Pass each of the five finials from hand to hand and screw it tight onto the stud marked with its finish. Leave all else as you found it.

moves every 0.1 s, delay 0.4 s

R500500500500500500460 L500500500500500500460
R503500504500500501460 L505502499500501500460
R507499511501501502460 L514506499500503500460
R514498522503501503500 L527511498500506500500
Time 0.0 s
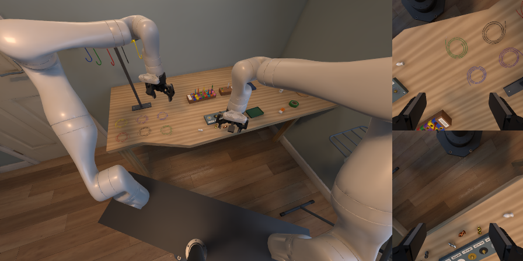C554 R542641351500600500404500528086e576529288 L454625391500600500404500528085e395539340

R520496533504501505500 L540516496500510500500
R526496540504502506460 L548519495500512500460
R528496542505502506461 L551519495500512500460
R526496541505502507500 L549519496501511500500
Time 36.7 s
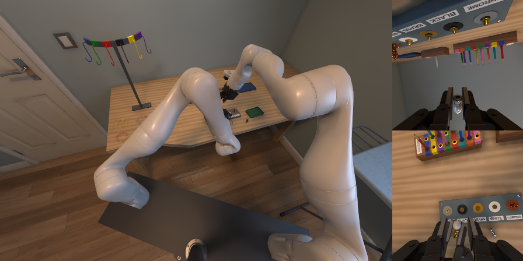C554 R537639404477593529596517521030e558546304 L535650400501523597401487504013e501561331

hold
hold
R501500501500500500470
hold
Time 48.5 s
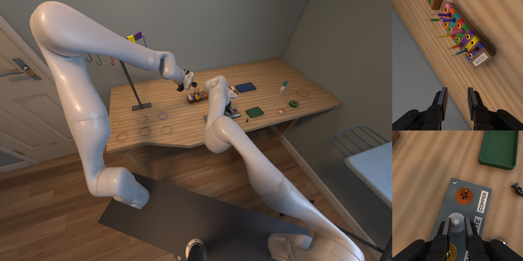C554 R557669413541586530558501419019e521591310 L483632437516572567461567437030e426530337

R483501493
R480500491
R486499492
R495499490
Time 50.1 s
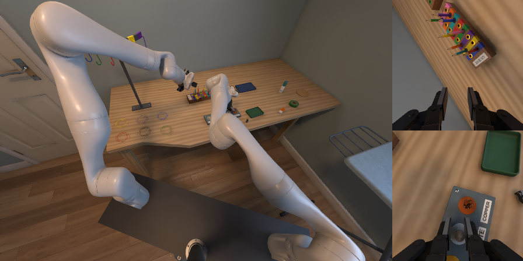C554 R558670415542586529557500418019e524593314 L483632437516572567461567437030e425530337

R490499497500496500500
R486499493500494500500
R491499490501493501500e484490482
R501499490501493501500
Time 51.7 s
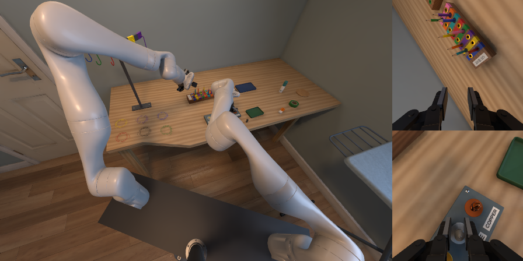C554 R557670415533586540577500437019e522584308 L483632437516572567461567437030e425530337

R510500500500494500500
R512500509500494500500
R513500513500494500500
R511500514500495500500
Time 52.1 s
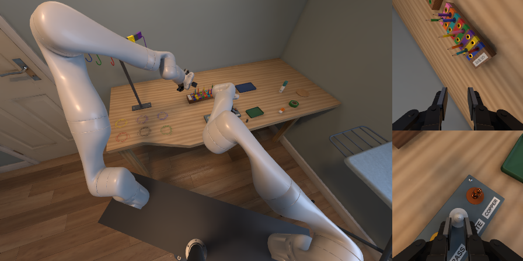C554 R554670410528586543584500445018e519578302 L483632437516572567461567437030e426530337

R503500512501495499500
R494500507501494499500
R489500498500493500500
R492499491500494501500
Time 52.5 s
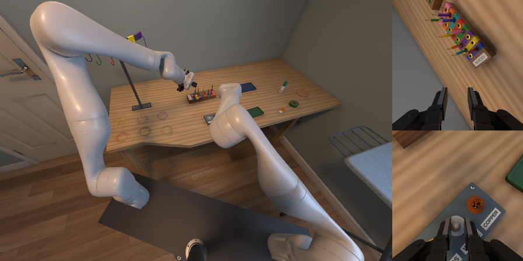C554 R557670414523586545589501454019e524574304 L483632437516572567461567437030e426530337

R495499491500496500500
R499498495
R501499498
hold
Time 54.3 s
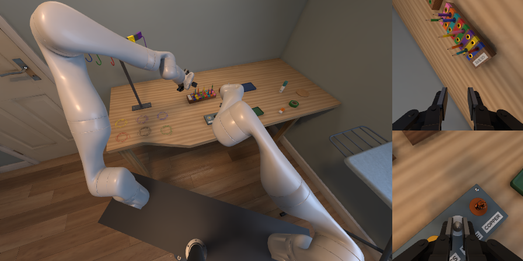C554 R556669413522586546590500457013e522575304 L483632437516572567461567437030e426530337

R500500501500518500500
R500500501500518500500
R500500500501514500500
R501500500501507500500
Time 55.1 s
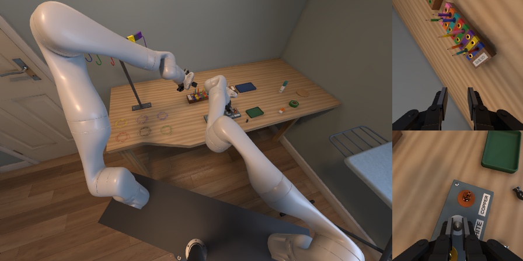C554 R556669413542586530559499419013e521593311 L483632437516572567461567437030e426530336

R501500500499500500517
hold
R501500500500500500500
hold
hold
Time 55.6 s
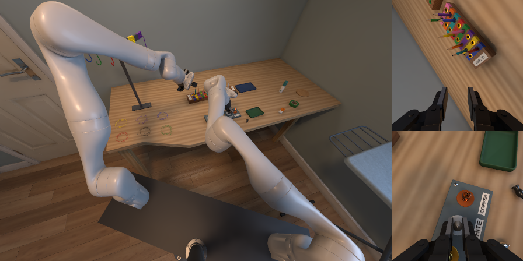C554 R556669413542586529558500418013e522593311 L483632437516572567461567437030e426530337

hold
R498496500 L503501498
R499489500 L509502494
R504479499499499501500 L518505486
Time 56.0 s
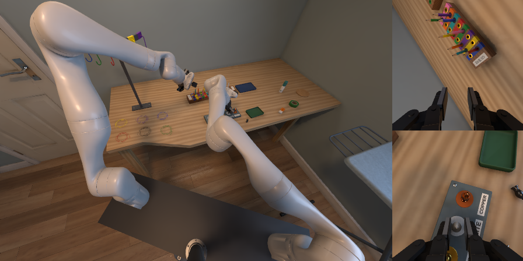C554 R557669413542586529557499418029e522593312 L483632437516572567461567437030e426530337

R511473497496496503500 L528508478
R520477494492494505500 L535510473501501501500
R524491491490491507500e525478509 L538510472
R527501490489490508500 L537511472501501501500
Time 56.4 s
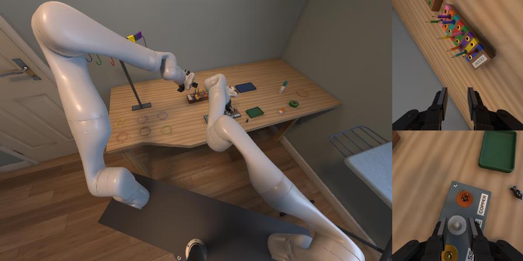C554 R556667413542586529558499418030e522592311 L485633436516572567461567437030e427530337

R528503490490489508500 L538512471501501501500
R529501490490489509500 L539512471501501501500
R527503489490489509500 L538511471
R529503490491489509500 L537512472501501501500
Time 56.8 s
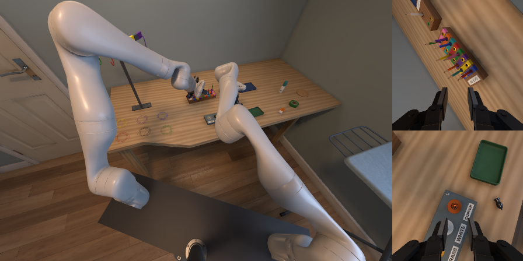C554 R564658411534591523565495424030e530581314 L499637425517572568460568438030e438529335

R527502490491489510500 L535509474e526510503
R526508491492490510500 L528509479
R520518492493491509500 L518506486
R511522495495493507500 L510503492
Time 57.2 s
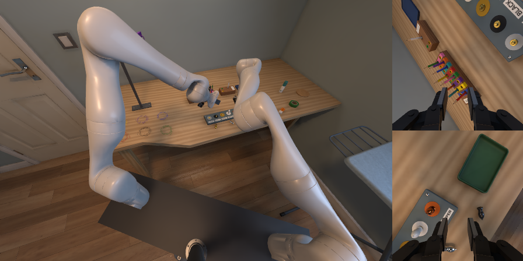C554 R576660406519597513578493438030e545574319 L517642412517571568458568439030e450531336

R505519498497496504500 L504501498500501500500
R501511500499498502500 L501500500
hold
hold
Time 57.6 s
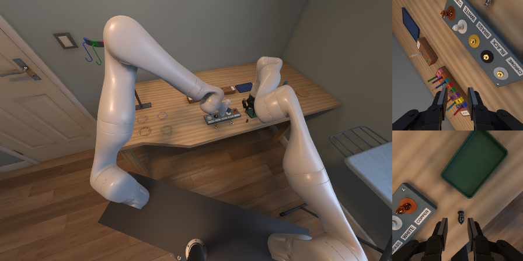C554 R587664402503600503588498452030e562574325 L529646403517571569457568440030e460535336

hold
hold
hold
R500504501
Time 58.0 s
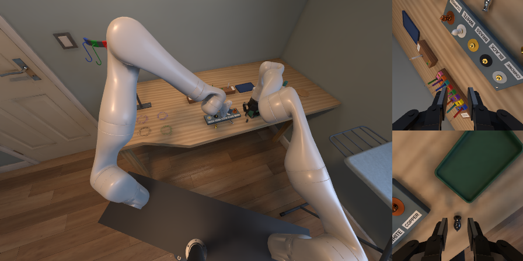C554 R588669401499600500590500456030e566576328 L530646402517571569457568441030e461535336

R500509501
R499514500500501499500e494509502
R499514500e493508502
R498511500e496505501
R501507500500501500500e499503501
R500503500
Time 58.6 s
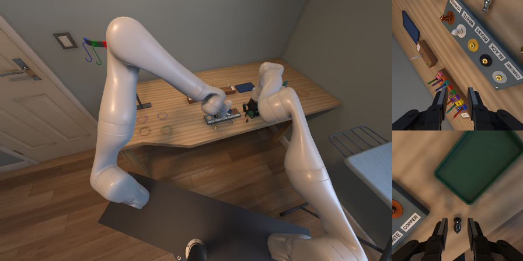C554 R588671402499600500590500455030e566577328 L530646402517571569457568441030e460535336

R500500500
R500500500500500500470
hold
hold
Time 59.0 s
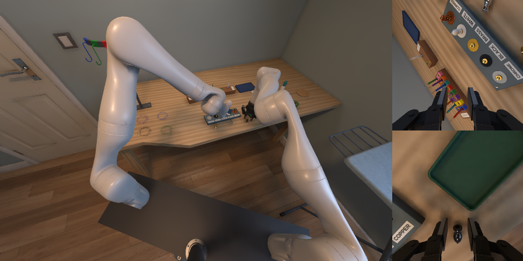C554 R588676402500600500589500454030e564580329 L530646402517571569457568441030e460535336

hold
hold
hold
hold
hold
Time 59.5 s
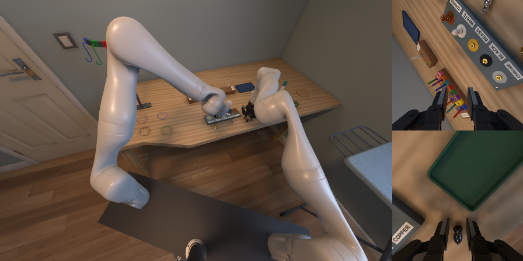C554 R588676402500600500589500454019e564580329 L530646402517571569457568441030e460535336

R500492500500501502500
R498483500501504505500
R494475502501507509500
R488476501500509512500
R481482502499510514500
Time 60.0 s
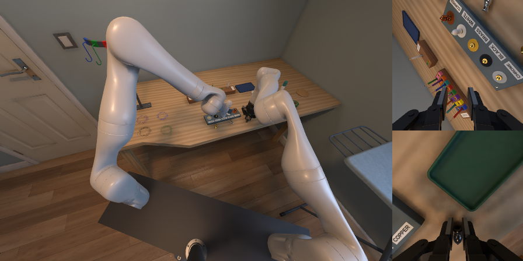C554 R588676402500600500589500454013e564580329 L530646402517571569457568441030e460535336

R475488503499511514500
R472493503499511514500
R473494504499510515500
R473494504498510515500
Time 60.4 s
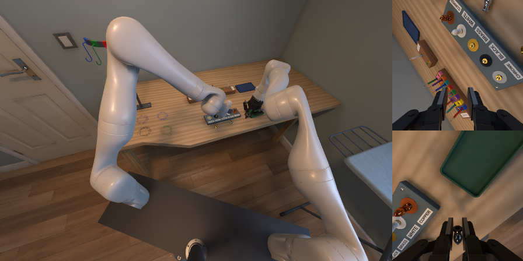C554 R583665402483598502580515442013e571574328 L530646402517571569457568441030e460535337

R473495504497510515500e507504503
R472494503496510515500
R473494503496509514500
R473494504496509514500
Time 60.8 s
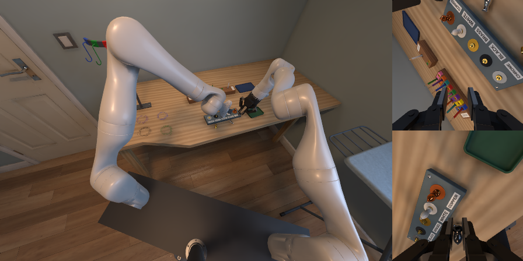C554 R572663404465593504567528431013e575573328 L530646402517571569457568441030e460535336

R472494504495509515500
R473494504495509515500
R473493503495508515500
R474493503494507514500
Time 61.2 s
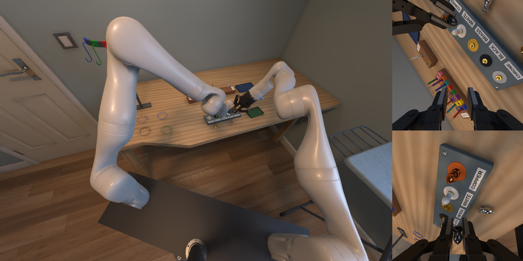C554 R558659405444582505546537419013e578575329 L530646402517571569457568441030e460535336

R478495503494507513500
R483496502496505510500
R489497501498503506500
R495498501499501503500
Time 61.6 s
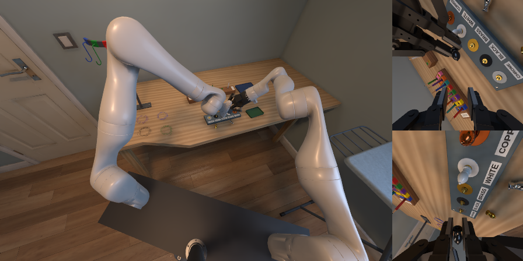C554 R547657407429570507529538412013e581576330 L530646402517571569457568441030e460535336

hold
hold
hold
L503502501501499501500
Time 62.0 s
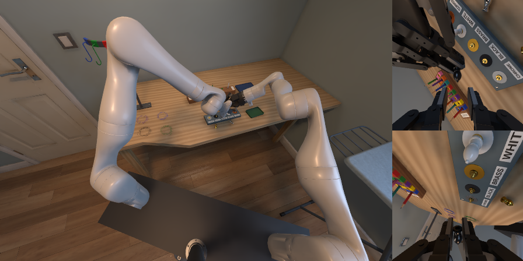C554 R540655408421561508518535408013e583578331 L530646402517571569457568441030e460535336

L506505502
L509509503501498501500
R500500500 L508509506501498501500
L508508503
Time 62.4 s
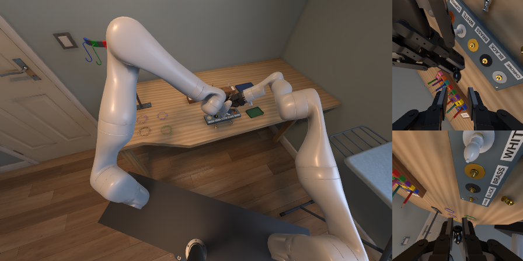C554 R540655408421561508518535408013e583579331 L530646402517570569457568441030e461536337

L504504503
hold
L501501500
L500500500500500500470
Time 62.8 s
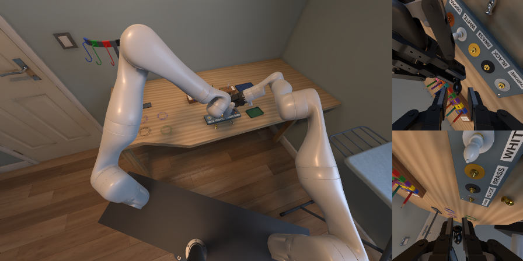C554 R540655408421561508519535408013e583579331 L534650404514570570457568441030e466539339

hold
hold
hold
hold
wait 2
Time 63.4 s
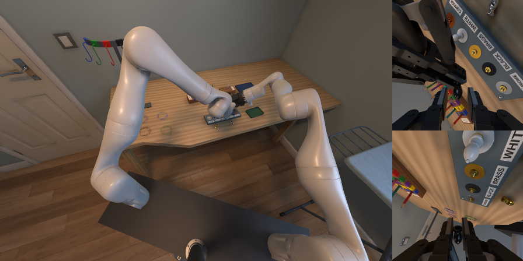C554 R540655408421561508519535408013e583579331 L535650404514570570457568441030e467540339

hold
hold
hold
R500500500500500500517
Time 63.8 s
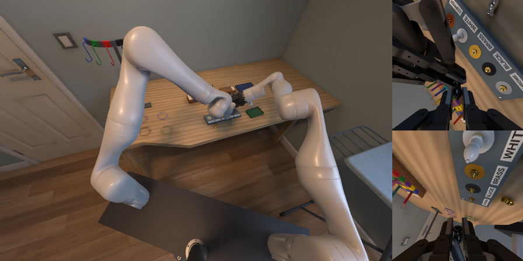C554 R540655408421561508518535408013e583578331 L535650404514570570457568441013e467540339

hold
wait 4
R504499500 L499499499500500501500
R512496500 L499496496499500502500
R522493495501499498500e506494498 L500496496497500505500
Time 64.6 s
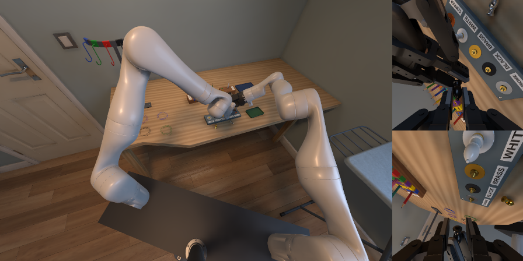C554 R540655408421561508518535408030e583578331 L535650404514570570457568441013e467540339

R527492486504496495500e501483493 L500500498495499508500e501507508
R527493480505495493500 L499505500494499510500
R529494475506494491500 L499506502493500511500
R531495471507492489500 L501506503492500511500
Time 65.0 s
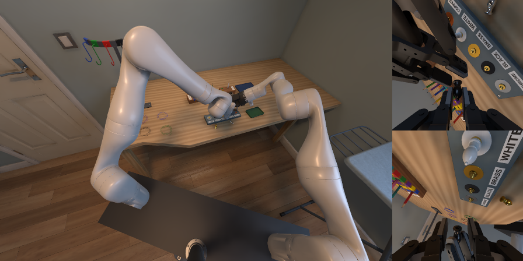C554 R542654408421561508518535408030e584578331 L534650403513570570456567441013e467540339

R532494468507491488500 L500507502491499512500
R535494465506490488500e492471481 L500508502491500513500
R538493463506489487500 L501508503491500514500
R538493463506488486500 L500509504490500514500
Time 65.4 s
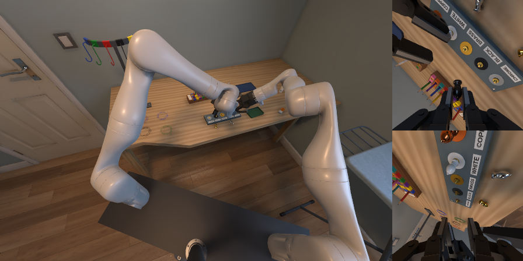C554 R555651399427568508528540413030e584568326 L534651403503577563447555435013e469543343

R537493463506487486500 L500510503490500514500
R538493462505487487500 L500512503490500514500
R538494463505488487500e494478478 L500515501491500513500
R536494465504488487500 L499517501492500510500
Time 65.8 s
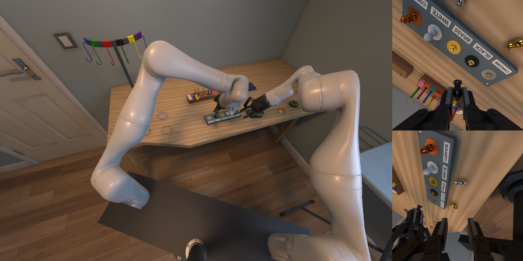C554 R571649384439579507548543423030e582555317 L534654405487584552439534429013e475552348

R530494471503489489500 L500516501495500507500
R521496480501493492500 L500512501497500504500
R511498488500496495500 L500507500499500502500
R504499495
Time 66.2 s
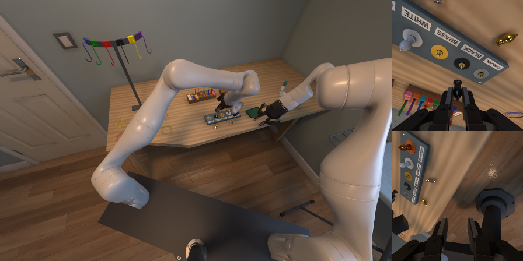C554 R590645366457590505571537440030e580541304 L534660406468587537434507426013e489570352

hold
hold
hold
hold
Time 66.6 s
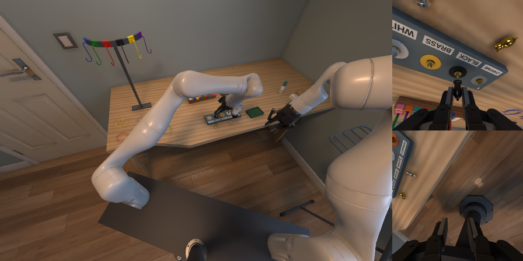C554 R598644358465594504579531448030e580537300 L534664406463587533434500425013e493575353

R500501500500498499500 L500502500
R501501500501496497500 L500504500
R500500501502493494500 L500506500499500500500
R500499500502491491500 L500505500
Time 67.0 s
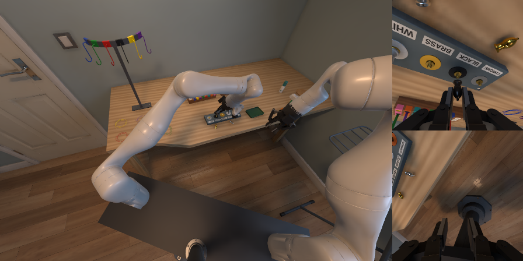C554 R598644358466594503580531448030e580537300 L534665406463587533433500425013e492575353

R500500500502489489500 L500503500
R501500500501488489500 L500502500500502499500
R502499500501488489500 L500501500500508499500
R501500500501489489500 L500501500500515500500
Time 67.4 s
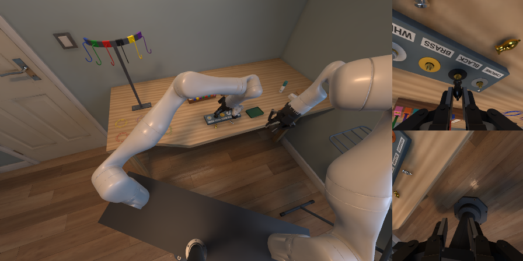C554 R599644358470595503584528453030e578537299 L534666406463587533433500425013e493576353

R500500500500490490500 L500501500500519500500
R500501500499490492500e484502498 L499501500499519500500e480484505
R501501500500493494500 L499501500499518501500e480488506
R501501500500496496500 L500501500499518501500
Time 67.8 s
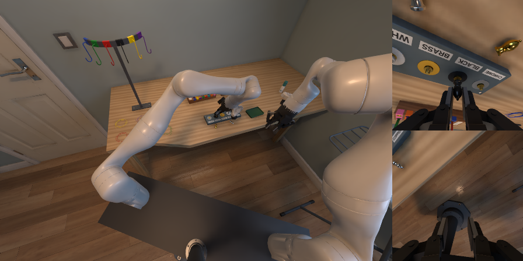C554 R599644358486599501594514470030e571535296 L534667406466587535429500429013e491574353

R500500499499498498500 L500501500499519501500
L499501500499519500500
R500500500 L499501500499518500500
L499501500499518501500
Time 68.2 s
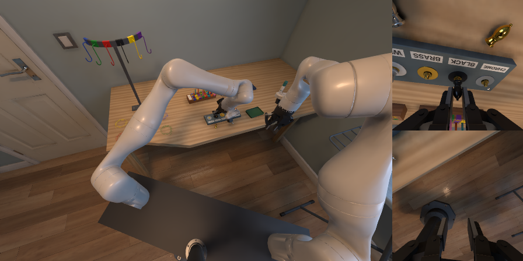C554 R599644358498600500599502484030e565535294 L534667406479587545410501456013e480564355

L499501500500519501500
L499501501500519501500
L499501501499518501500
L499500501499518501500
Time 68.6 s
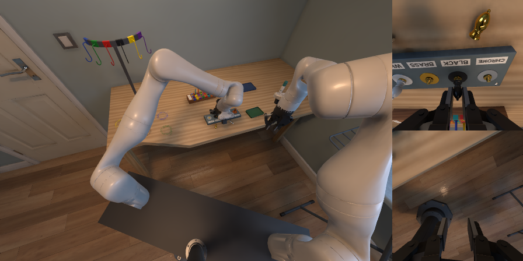C554 R599644358499600500599500485030e564535294 L534667406493587549401501485013e470558356

L499499501500518501500e476498508
L499497501500517501500
L499496501500510500500
hold
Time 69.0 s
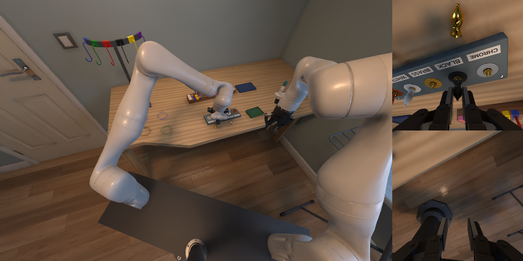C554 R599644358499600499599501485030e565535294 L534667406506587549401501511013e463555358

hold
L500496500500499501510
L499496500500499501505
L499496500501500500500
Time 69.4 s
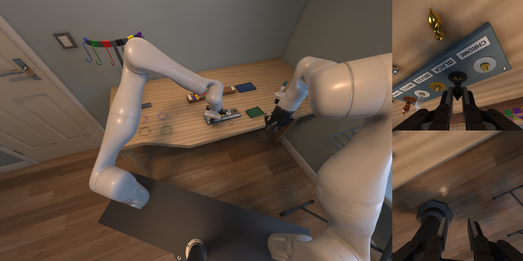C554 R599644358499600499599501485030e565535294 L534667405517587546406501534013e454555360

hold
L500501501
L498505501
L495508500
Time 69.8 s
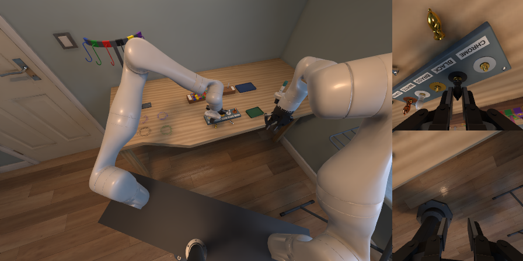C554 R599644358499600499599501485030e565535294 L533666405517587546406500534018e454554360

L492507494
L492504489
L499503490
L507502495
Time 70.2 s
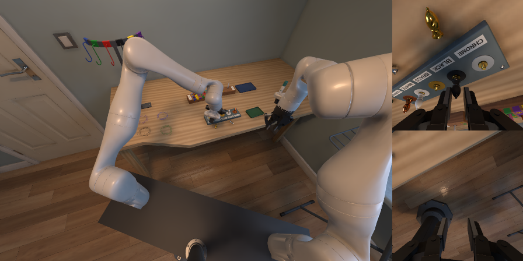C554 R599644358499600499599501485030e565535294 L533667406517587546406500535018e454554360

L511501503
L509499512
L510499515
L508499515
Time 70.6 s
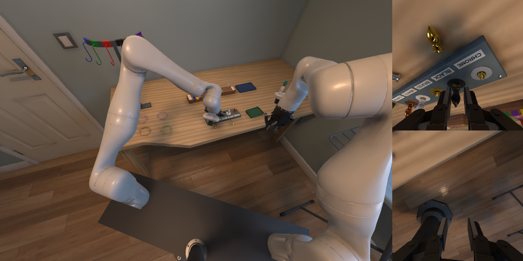C554 R599644358499600499599501485030e565535294 L532668402518587547406500535018e454553359

L501499511
L493499506
L489500497
L491500488e494494497
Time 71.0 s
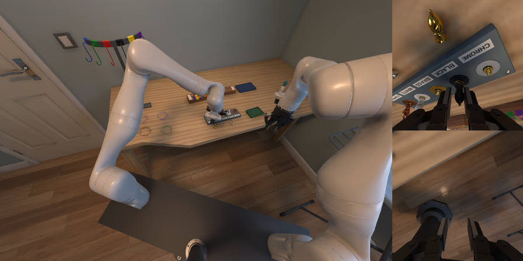C554 R599644358499600499599500485030e565535294 L535669406516587546406499534019e456556361

L489500485
L491500486500499501500
L499500490
L507500495
